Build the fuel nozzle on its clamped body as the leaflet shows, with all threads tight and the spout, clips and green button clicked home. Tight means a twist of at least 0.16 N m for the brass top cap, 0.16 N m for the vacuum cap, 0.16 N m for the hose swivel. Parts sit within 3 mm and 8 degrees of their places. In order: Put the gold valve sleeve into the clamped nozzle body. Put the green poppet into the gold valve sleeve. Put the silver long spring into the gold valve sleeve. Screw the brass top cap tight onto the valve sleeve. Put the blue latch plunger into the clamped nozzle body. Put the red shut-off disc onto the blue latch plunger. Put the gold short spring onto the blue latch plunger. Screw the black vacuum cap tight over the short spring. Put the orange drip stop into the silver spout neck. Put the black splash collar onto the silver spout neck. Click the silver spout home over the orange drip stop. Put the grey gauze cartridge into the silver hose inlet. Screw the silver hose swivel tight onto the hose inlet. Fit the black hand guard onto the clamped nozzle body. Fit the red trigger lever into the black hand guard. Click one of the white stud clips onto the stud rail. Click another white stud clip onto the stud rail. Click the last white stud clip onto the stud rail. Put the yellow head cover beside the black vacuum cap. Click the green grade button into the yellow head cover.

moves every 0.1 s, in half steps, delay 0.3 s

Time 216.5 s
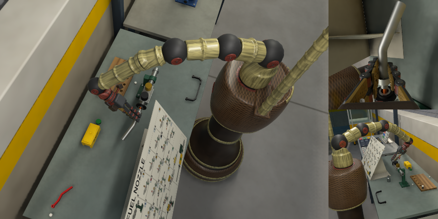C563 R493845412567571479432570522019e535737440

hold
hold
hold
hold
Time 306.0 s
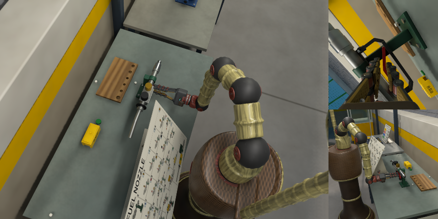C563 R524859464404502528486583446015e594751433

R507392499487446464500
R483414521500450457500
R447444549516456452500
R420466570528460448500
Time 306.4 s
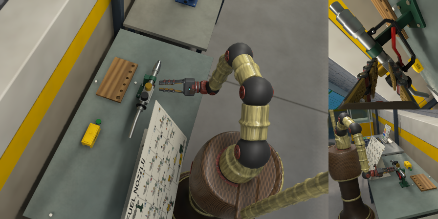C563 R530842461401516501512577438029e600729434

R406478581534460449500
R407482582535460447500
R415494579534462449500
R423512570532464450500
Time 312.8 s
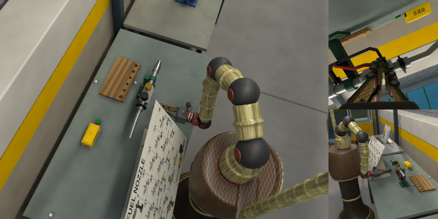C563 R521857435404500529472464411003e583754432

hold
R511496494
R519492492500498500525
R524474494497492500500
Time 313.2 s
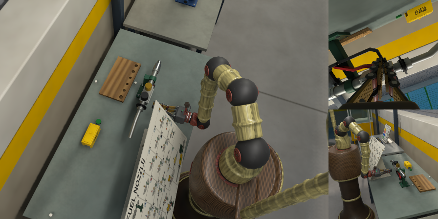C563 R520857435405500530472464411003e582754432

R518450501496482498500
R501414514492468496500
R483386524489458496500
R470366533488452494500
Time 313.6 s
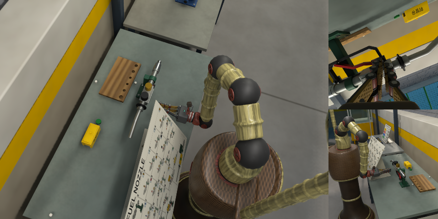C563 R524853435403501525476463410003e588749433

R466368534488450491500
R460386543491452485500
R455416553493452475500
R444462571499456463500
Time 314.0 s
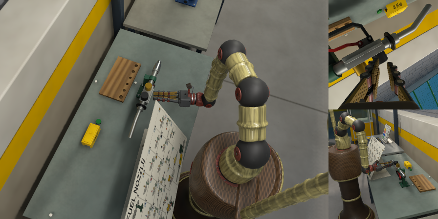C563 R519830441400506495502456410028e590721433

R435502589506458452500
R429528598511464446500
R427534602513470442500
R429534604519484440500
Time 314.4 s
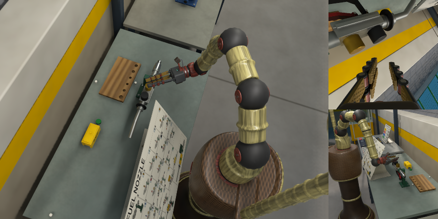C563 R508821455411529465518452414028e582708431

R430534602525496440500
R437538595527504441500
R447550585526510439500
R469576562525518438500
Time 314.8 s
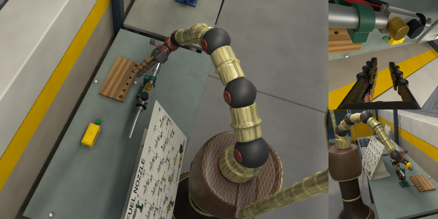C563 R492829476436565459512456411028e567713432

R494600538523524439500
R520622512521530443500
R533630500524532449500
R537628492526528455500
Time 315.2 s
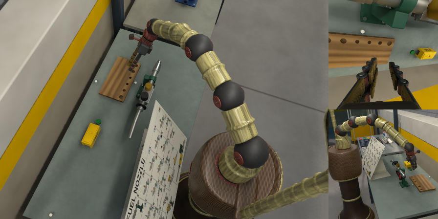C563 R485844490467591476488471405028e552723430

R531614491523524462500
R522582493516516475500
R515550493510508487500
R511518494
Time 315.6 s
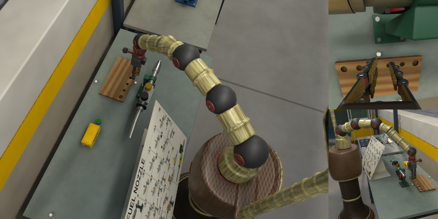C563 R490869492494600496464494407028e542735426

R508506491
hold
hold
hold
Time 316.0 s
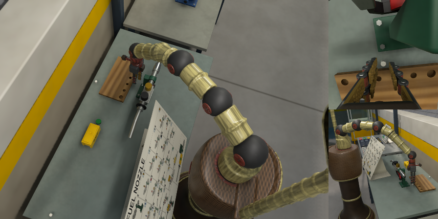C563 R492876491500600500461500408028e540739425

hold
hold
hold
hold
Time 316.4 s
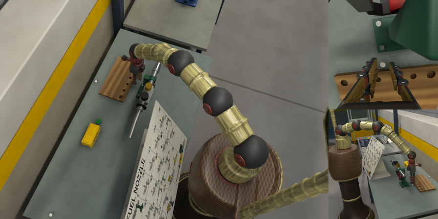C563 R492876491500600500461500408028e540739425

R505502496500502500500
R505512496
R505524496
R503528498
R502522499
R502512499500500500479
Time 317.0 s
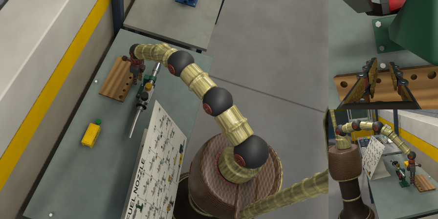C563 R492878491500600500460500408028e540741425

R502502499
hold
hold
hold
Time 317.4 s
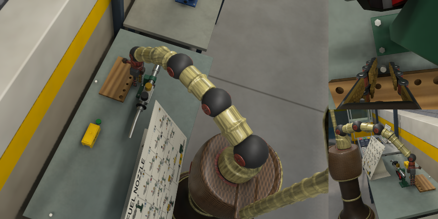C563 R492883491500600500460500408028e540745426

hold
hold
hold
hold
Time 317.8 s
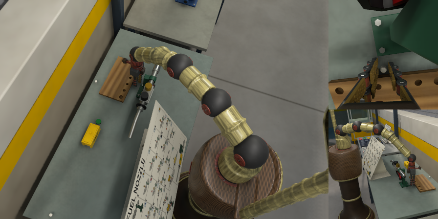C563 R492883491500600500460500408017e540746426

hold
hold
hold
R502494496
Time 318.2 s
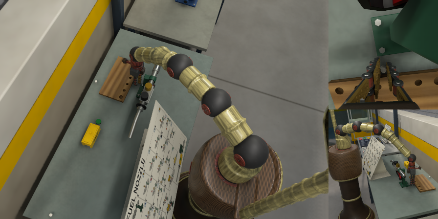C563 R492883491500600500460500408014e540746426

R502486496
R500472497500500503500
R497444500497496510500
R495416504492490516500
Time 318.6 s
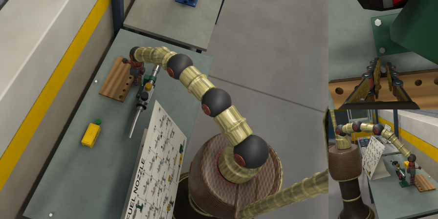C563 R492883491500600500460500408013e540745426

R489388509486484528500
R485372509483478536500
R481362512480476543500
R485364507480476546500
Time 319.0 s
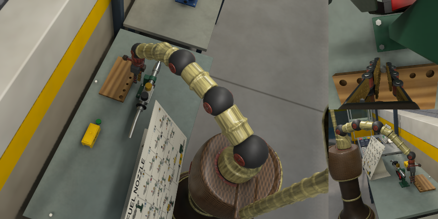C563 R491871492493600497464494407013e544733427

R504378495480480549500
R527398476479484552500
R560424453476490554500
R586444435475494555500
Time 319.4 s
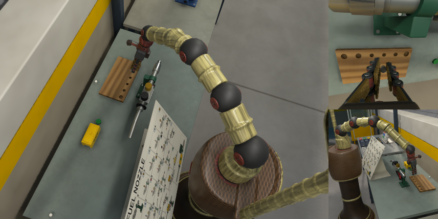C563 R488846494467593481483475405013e555721430

R602458426476502557500
R604460425480510559500
R602464426484518558500
R598468427488524560500
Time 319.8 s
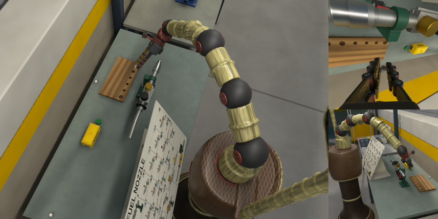C563 R498833487442575467499459409013e568714433

R582486423491530557500
R563510421495534555500
R532544414500538548500
R510574409505540542500
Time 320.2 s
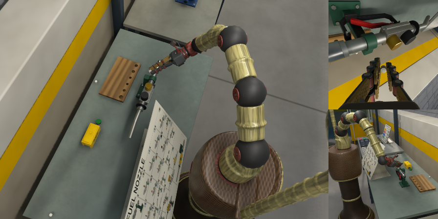C563 R520825471412538471507450413013e592711434

R496592404509544531500
R495596405513544523500e479630509
R493592409516544511500
R492584418517540502500
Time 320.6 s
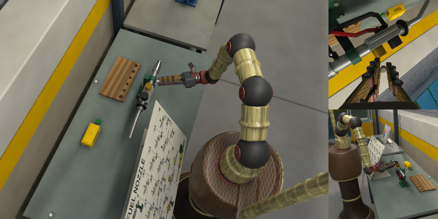C563 R526836454400508496500452412013e597730436

R485562441515530496500
R477538464510520497500
R476514488
R483504498
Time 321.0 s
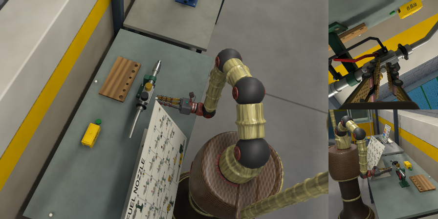C563 R525853437403501525477461411013e588751434

hold
R499496498
hold
hold
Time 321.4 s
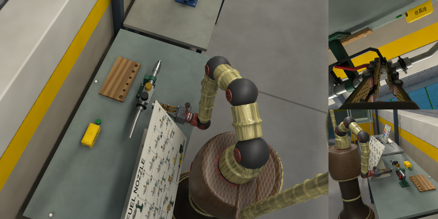C563 R521857435405501531471464411013e583754432

hold
R493498501502500499500
R485496504505500496500
R481496505508500497500
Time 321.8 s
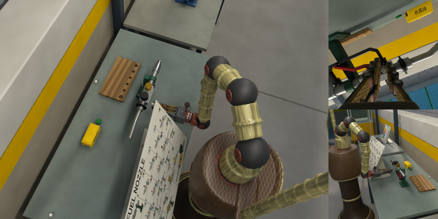C563 R520857435405501530471464411013e582754432

R481496502506500498500
R483498501
R487496503
R487496503
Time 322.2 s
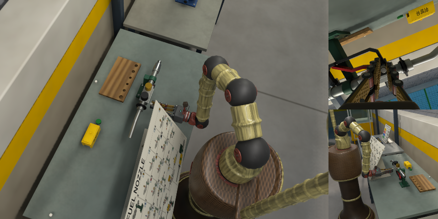C563 R517857436405501530471467410013e578753432

R487496503
hold
R497496500
hold
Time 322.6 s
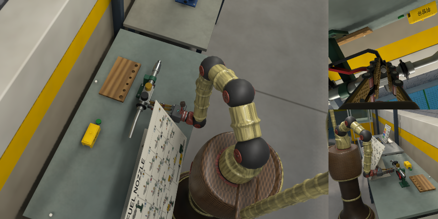C563 R514857437405501530471468410013e575753431

hold
hold
R496496498
R490496500
R482496504
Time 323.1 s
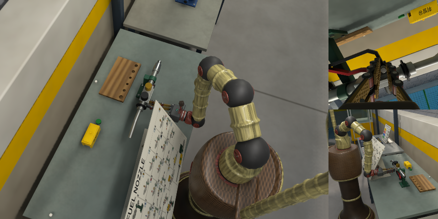C563 R513857437405501530471468410013e575753431

R481496505
R475496507
R471496508
hold
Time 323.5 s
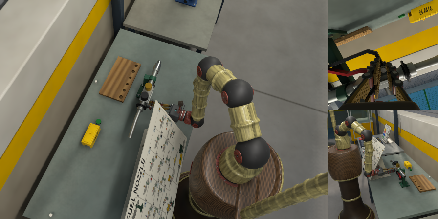C563 R512857438405501531470467410013e573753430

hold
hold
R482496504
R493496501
